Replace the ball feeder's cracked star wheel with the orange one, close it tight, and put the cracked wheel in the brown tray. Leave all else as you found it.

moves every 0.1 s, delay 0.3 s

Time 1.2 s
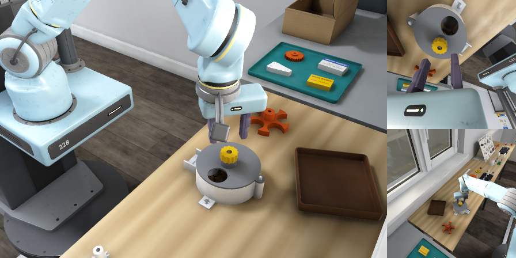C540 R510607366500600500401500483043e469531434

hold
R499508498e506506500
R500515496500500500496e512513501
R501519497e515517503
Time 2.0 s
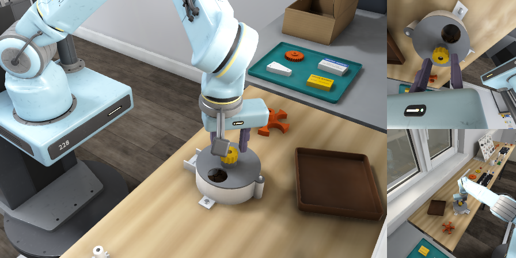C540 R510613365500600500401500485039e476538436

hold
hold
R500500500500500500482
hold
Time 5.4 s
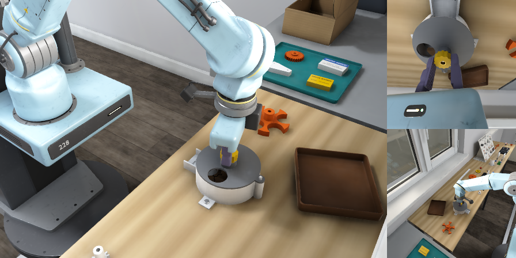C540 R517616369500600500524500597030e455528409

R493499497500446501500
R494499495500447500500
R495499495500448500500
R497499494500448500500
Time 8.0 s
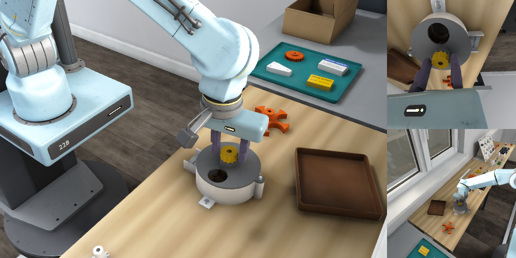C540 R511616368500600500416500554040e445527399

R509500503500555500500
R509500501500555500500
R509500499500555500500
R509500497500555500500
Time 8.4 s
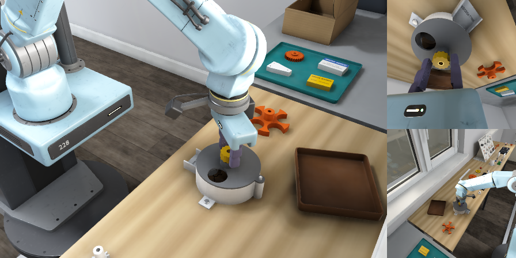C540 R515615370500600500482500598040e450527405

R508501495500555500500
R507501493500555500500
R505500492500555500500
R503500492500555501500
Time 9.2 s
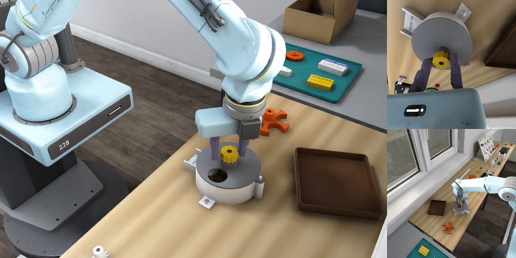C540 R520616366500600500600500507040e462531415

R494500493500554500500
R493500494500555500500
R492500496500556500500
R491500498500556500500
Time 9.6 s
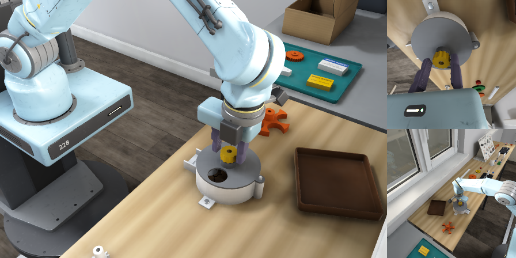C540 R519615362500600500572500431040e467534418

R491500500500555500500
R490501502500555500500
R491500503500554500500
R492500505500555500500
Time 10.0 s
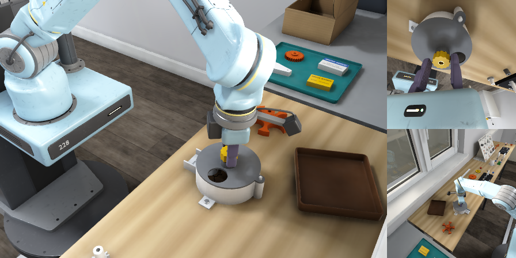C540 R515615361500600500495500400040e471536424

R495500505500544500500
R497500504500530500481
R500501502500515500500
R502501502500505500500
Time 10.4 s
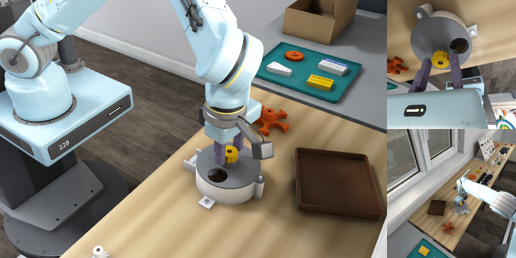C540 R512615363500600500424500435040e475538431

R502500501
hold
hold
hold
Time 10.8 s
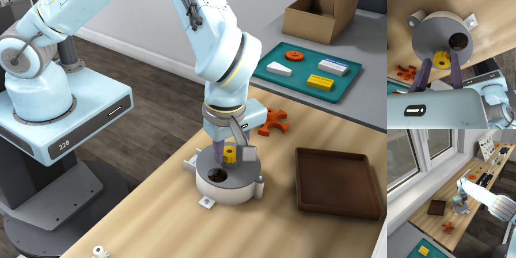C540 R512616364500600500413500451040e478540434

hold
hold
R501500498500484500500
R502500497500467500500
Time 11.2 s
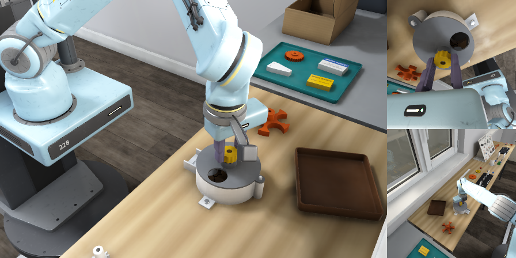C540 R512616364500600500413500451030e478540434

R504500496500455500500
R505500496500447500500
R506500497500445500500
R506500499500446500500
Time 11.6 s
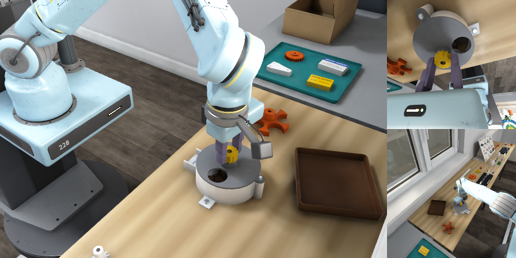C540 R513616363500600500433500426030e476539432

R507500501500445500500
R507500502500445500500
R506499503500445500500
R505499505500446499500
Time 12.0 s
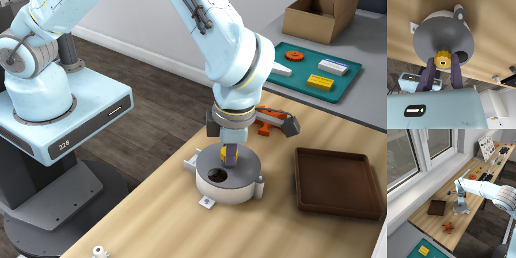C540 R516616362500600500510500400030e471535425

R504499506500445499500
R503499507500444500500
R502499507500445500500
R500499508500445500500
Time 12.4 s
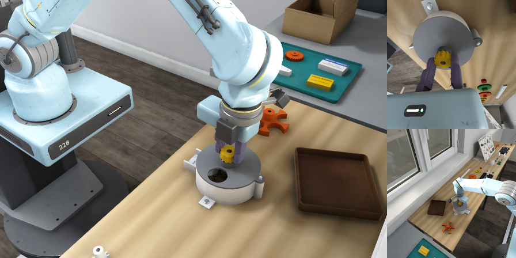C540 R519616363500600500580500440030e467533419

R498499508500446500500
R497499507500446500500
R495499507501445500500
R494499506501445500500
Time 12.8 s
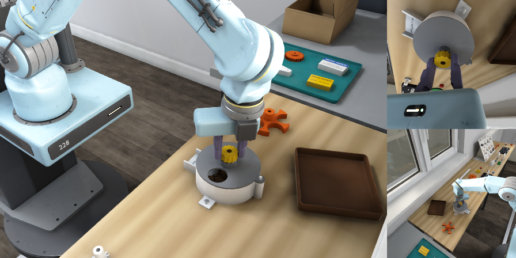C540 R519616366500600500599500510030e462531415

R493499505500446500500
R493499503500446500500
R492499502500446500500
R492499500500445501500
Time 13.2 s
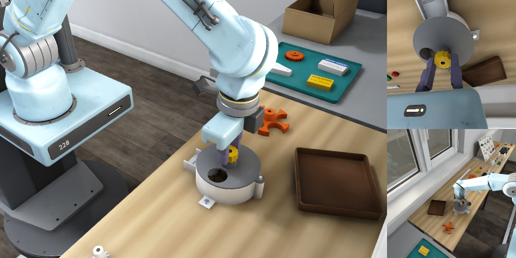C540 R518616369500600500551500586030e457528411

R492499499500445501500
R492499497500445501500
R493499496500446501500
R495499495500448501500
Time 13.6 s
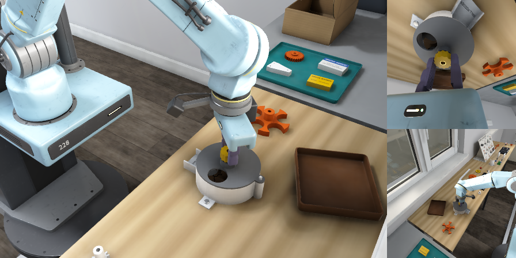C540 R515615369500600500471500596030e451527406

R496500494500449501500
R497500494500448501500
R498500493500448501500
R500500493500448501500
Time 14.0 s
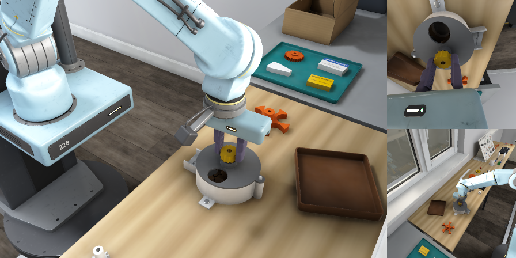C540 R512615368501600500415501553030e446527399

R501500494500456501500
R501500496500469501510
R499500497500482501500
R497500498
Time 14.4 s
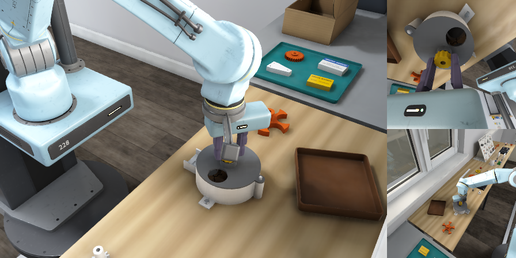C540 R512615365501600500403501476030e442530393

R498500499500499500500
hold
hold
R499500502500516500500
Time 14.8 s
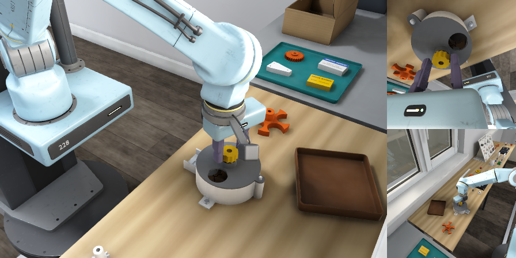C540 R511615363500600500415500447040e441531390

R498500505500534500500
R498500508500543500500
R499500508500548500500
R500500509500551500500
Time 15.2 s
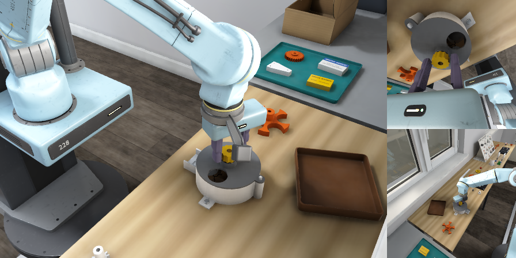C540 R511615364500600500407500463040e441531391

R502500509500553500500
R504499507499553500500
R506500506500552500500
R507500506500553500500
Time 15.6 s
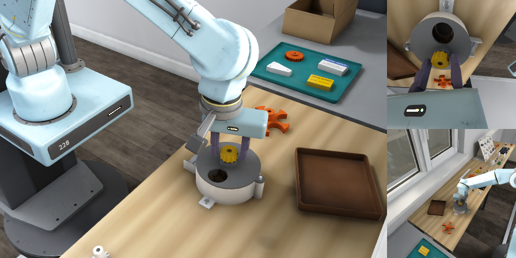C540 R511615367500600501403500526040e444528397

R508500504500553500500
R509499503500554500500
R509500501500554500500
R509500499500555500500
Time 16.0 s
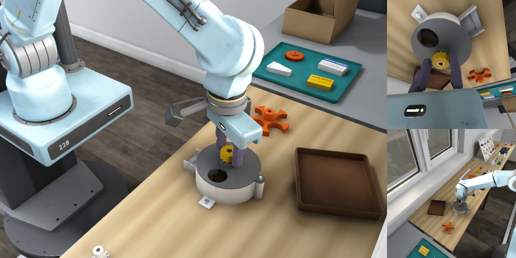C540 R513615370500600500461500592040e449526404

R508500497500555500500
R507500495500556500500
R507500494500556500500
R506501492500556501500
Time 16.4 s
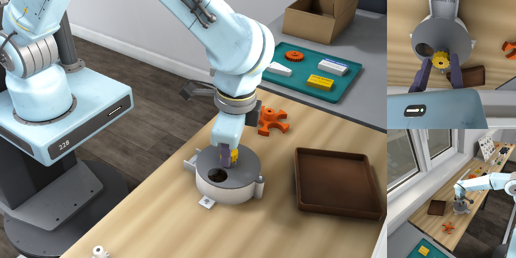C540 R517615370500600500542500591040e454527409

R504500491500556500500
R501500491500555500500
R499500491500556500500
R498501491500555500500
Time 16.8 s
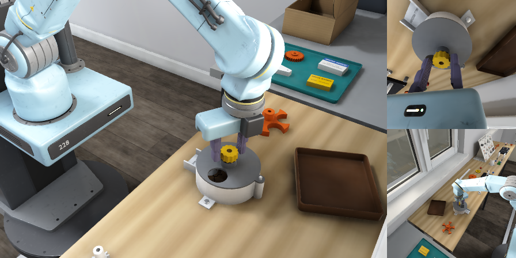C540 R520615368500600500592500538040e461530414

R496500492500556500500
R494500493500556500500
R493501495500555500500
R492500496500555500500
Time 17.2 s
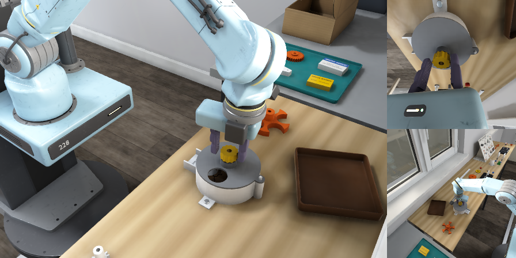C540 R519615363500600500585500447040e466533417

R491499497500556500500
R491500499500555500500
R491501502500556500500
R492501504500555500500
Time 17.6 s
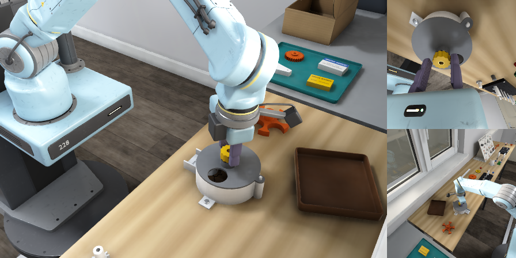C540 R516615361500600500517500401040e470535422

R492500505500555500500
R494500505500547500500
R496500505500532500500
R499501503500518500481e503502506
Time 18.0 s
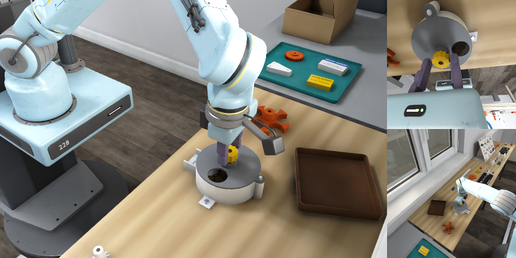C540 R513615362500600500445500416040e474537429

R502500502500507500500
R503500501
hold
hold
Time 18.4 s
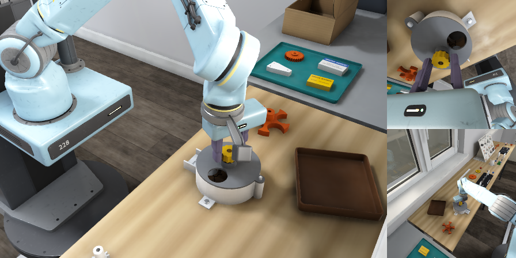C540 R511615364500600500411500455038e477540435

hold
hold
R501500498500484500500
R502499496500466500500
R504499495500454500500
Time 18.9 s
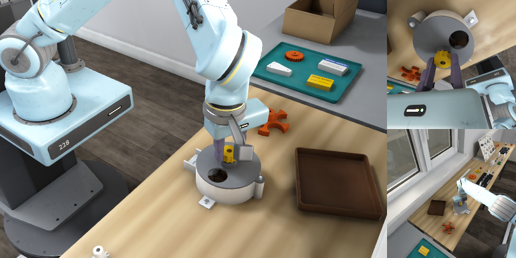C540 R512615364500600500410500456030e478540435

R505499496500448500500
R506499497499446500500
R507499498500445500500
R507499500500445500500
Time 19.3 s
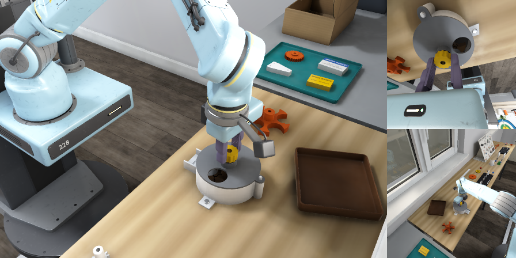C540 R513615363500600500437500422030e475537430

R507499502500444499500
R507499503500445500500
R506498505500444500500
R505498506500445499500
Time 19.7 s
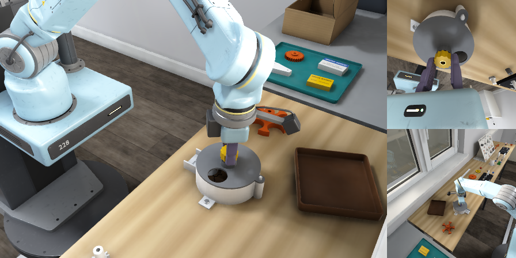C540 R516615362500600500516500401030e470535423

R503498507500445500500
R502498508500445500500
R500498508500445500500
R499498508500445500500
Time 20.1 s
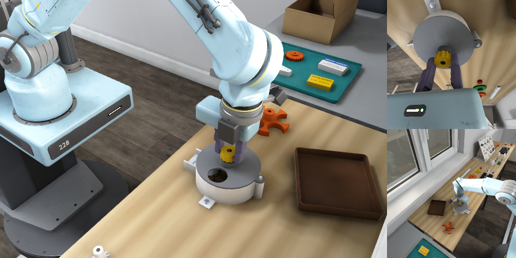C540 R519615363500600500584500446030e465533418

R497498508501445500500
R495498507501445500500
R494498506500444500500
R493498505500445500500
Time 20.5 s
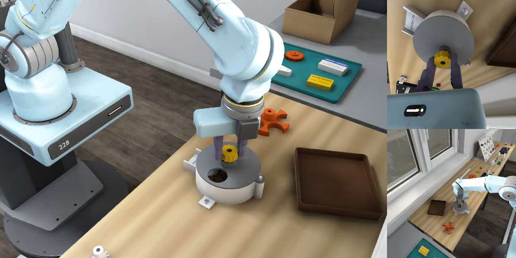C540 R519615366500600500596500527030e461530414

R492497504501446500500
R491497502500445501500
R491497501500445501500
R492497499500446501500
